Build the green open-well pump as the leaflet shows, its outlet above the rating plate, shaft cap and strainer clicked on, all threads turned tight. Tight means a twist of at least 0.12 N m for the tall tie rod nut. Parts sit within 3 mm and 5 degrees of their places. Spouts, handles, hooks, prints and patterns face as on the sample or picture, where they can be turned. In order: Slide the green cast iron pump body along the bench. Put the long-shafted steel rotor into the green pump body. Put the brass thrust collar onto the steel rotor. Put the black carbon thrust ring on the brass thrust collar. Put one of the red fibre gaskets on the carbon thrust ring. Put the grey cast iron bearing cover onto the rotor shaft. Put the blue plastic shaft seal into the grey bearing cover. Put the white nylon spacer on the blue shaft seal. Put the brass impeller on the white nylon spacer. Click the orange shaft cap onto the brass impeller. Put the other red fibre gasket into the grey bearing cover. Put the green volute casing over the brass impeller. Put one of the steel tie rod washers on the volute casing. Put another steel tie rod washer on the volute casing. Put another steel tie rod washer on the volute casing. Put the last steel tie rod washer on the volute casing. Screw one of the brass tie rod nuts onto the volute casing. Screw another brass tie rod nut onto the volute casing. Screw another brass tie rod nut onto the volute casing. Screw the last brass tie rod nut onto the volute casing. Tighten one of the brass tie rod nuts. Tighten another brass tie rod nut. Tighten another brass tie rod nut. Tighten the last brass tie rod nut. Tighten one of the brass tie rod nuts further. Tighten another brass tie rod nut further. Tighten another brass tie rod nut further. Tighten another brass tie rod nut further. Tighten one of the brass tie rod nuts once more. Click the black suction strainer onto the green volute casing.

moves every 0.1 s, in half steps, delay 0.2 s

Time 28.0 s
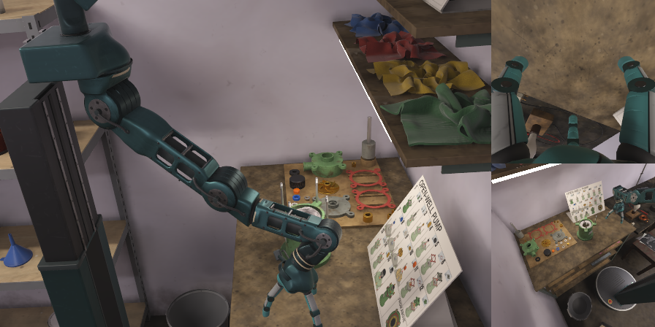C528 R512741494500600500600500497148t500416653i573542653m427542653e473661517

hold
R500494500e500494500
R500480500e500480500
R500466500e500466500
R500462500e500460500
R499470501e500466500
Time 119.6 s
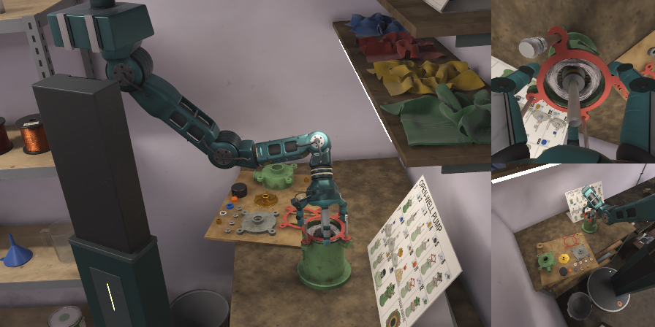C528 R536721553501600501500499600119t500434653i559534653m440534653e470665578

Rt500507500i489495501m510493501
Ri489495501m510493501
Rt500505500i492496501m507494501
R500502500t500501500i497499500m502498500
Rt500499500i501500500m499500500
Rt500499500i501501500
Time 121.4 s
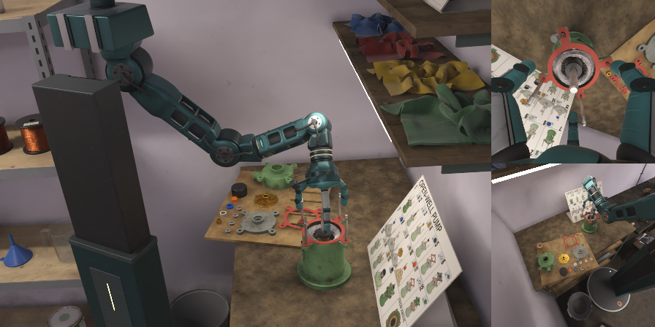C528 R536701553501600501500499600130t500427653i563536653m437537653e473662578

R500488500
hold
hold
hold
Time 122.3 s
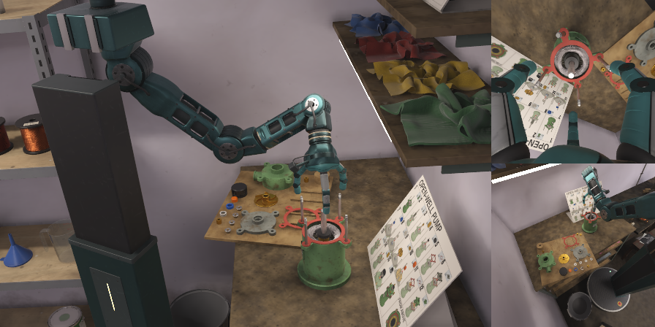C528 R535692555501600501497499600124t500430653i561535653m439535653e474661579

R458502588500462500500t500504500i491495500m509495500
R449514594499464501500t500505500i490494500m509495500
R445526595499470501500t500506500i490494500m510494500
R444538594500476500500t500507500i490494500m510494500
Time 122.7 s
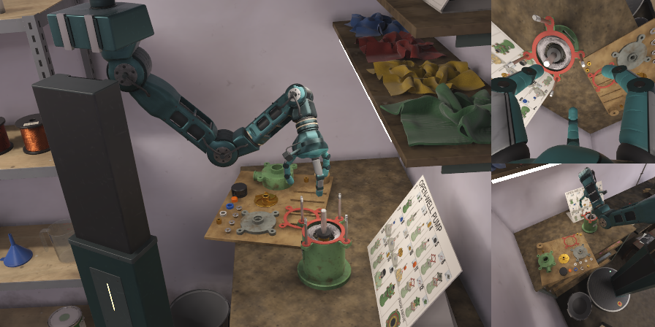C528 R528690570502600500473500596100t500440653i550529653m450529653e467668586

R442546589500480500500t500508500i490494500m510494500
R441554582501488501500t500508500i490494500m510494500
R439560578501494501500t500511500i495497500m505497500
R439568572t500512500i496498500m505497500
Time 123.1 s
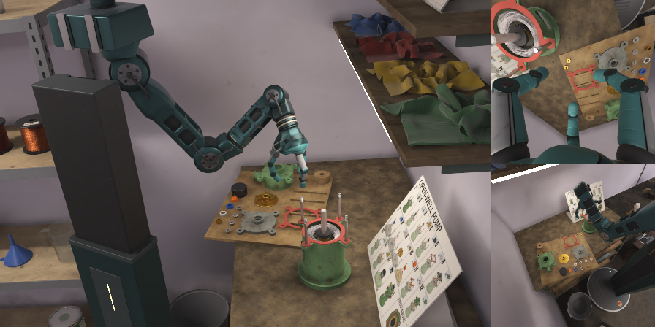C528 R517697589502600499455501589076t500449653i537522653m462522653e454676594

R441574565501502501500t500502499i496498499m504498499
R442580561501508501500t500504499i492495498m509495498
R445584555501510501500t500501500i499500500m501499500
R449590548501512501500t500505499i497498499m503498499
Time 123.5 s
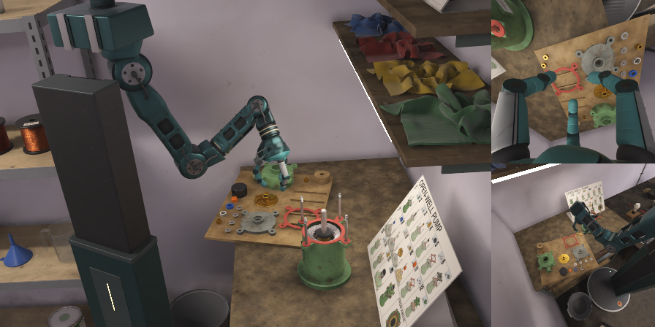C528 R502713606501600500453501589057t500460652i530517652m470517652e437683597

R453594541501514501500t500503501i503502501m496502501
R463594531501512501500t500502500
R473590521501510501500
R484572513
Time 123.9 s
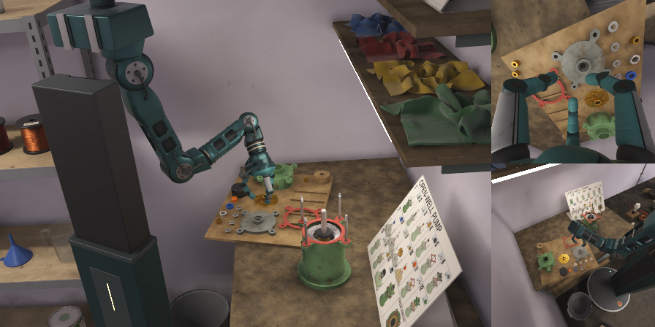C528 R493729615501600500461500592050t500464652i527516652m472516652e431685597

R494550506501504499500
R499526501
hold
R500500500
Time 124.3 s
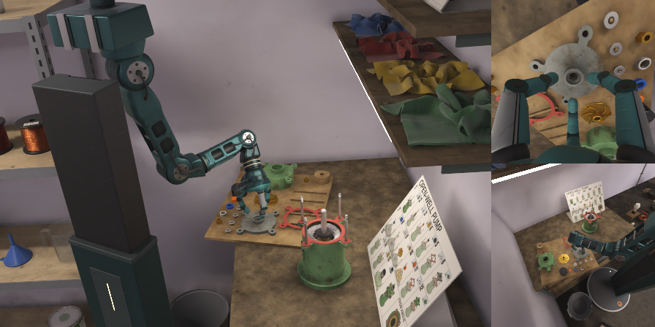C528 R489746618501600500466500594054t500464652i530517653m469518653e428686596

hold
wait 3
R499510499499498501500
R497520497
R496524499
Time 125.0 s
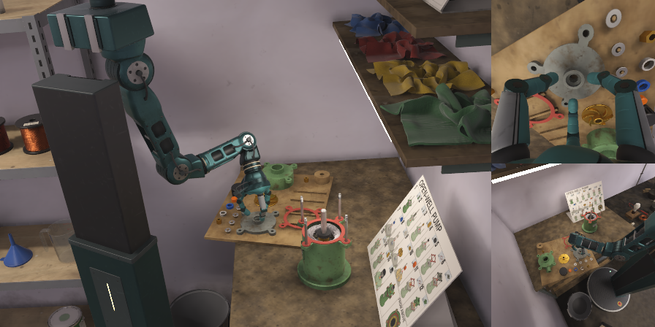C528 R489746618501600500465500594054t500464652i530517653m469518653e428686596

R497522500
R500514500
R500508500
hold
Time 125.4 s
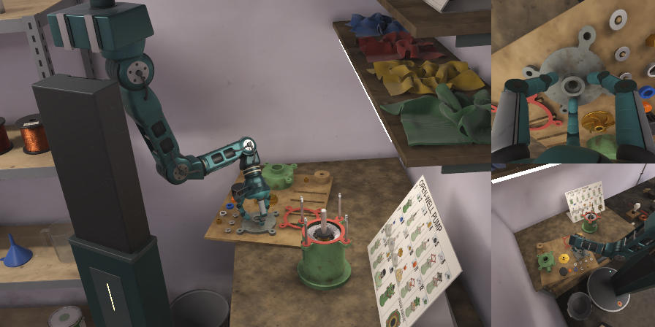C528 R488751618500600500465500594054t500464652i530517653m469518653e428686596

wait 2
Rt500505501i495497500m505497500
Rt500511501i490494500m510494500
Rt500512500m510494500
Rt500506498i492496497m508495497
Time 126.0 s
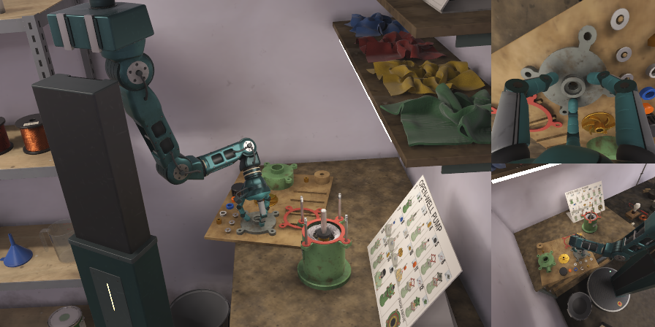C528 R488752618500600500465500594052t500466652i529517653m470517653e428686596

Rt500515492i479488488m521488488
Rt500526486i467481478m533481478
R501490499t500532481i461477469m540477469
R503476500t500535478i458476464m543475464
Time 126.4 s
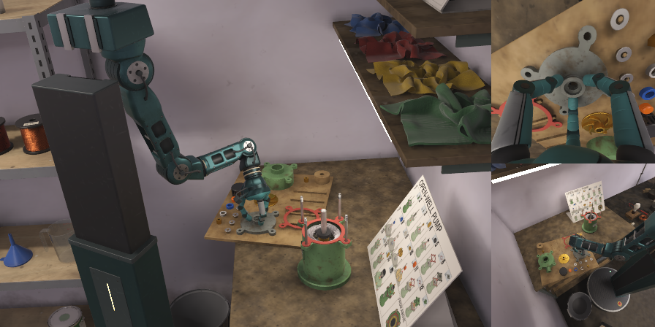C528 R488752618500600500465500594037t500473652i523513652m476514652e428686596

R504452499500498500500t500536477i457475463m544475462
R508428497500496500500t500535478
R516402490500494500500i457475462m544475462
R524390484501490499500
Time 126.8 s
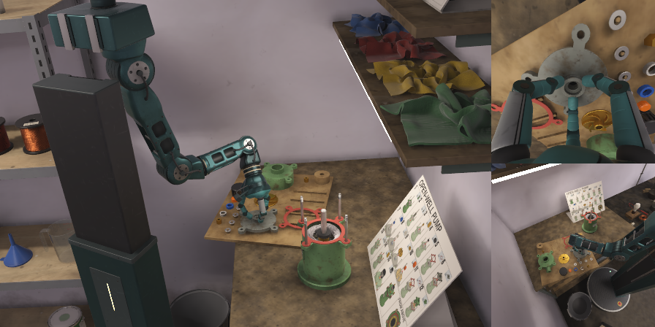C528 R488748617500600500464500593034t500475651i522513652m478513652e428686596

R531390477501486499500
R538396470500484500500
R544400464499484499500
R548404460499484499500
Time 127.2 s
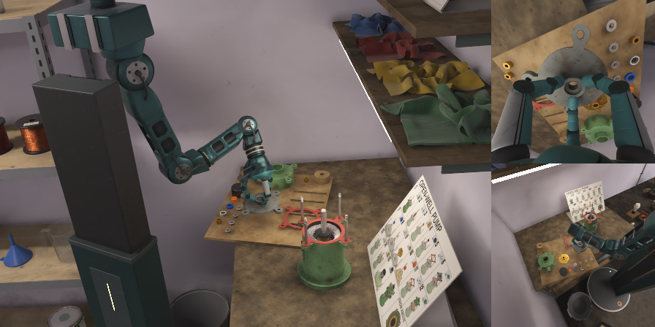C528 R494726614500600500457499590034t500475651i522512652m478513652e433685597

R548412455500484500500
R549416447500486500500
R551420440500488500500
R552424436499490499500
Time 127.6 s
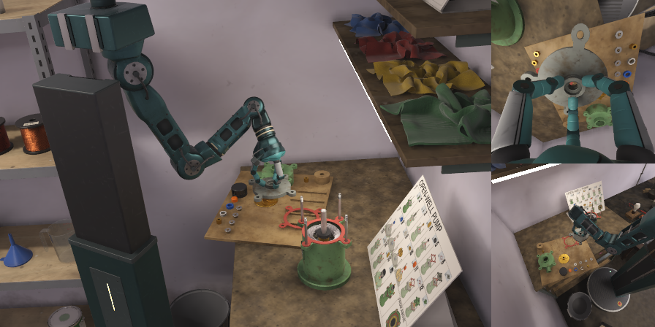C528 R503709606500600500448500585034t500475651i522512652m478513652e440682598

R551432432499494499500
R551436426499496499500
R551444421
R549450416500502500500
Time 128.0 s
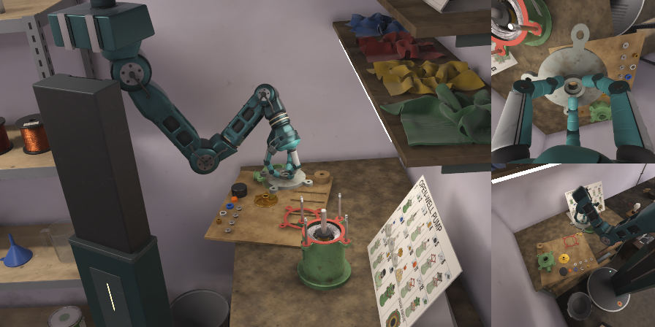C528 R514695594500600500442500581034t500475651i522512652m478513652e453677595

R548458412500504500500
R549466408500508497500
R544478411500510497500
R536492418500512500500
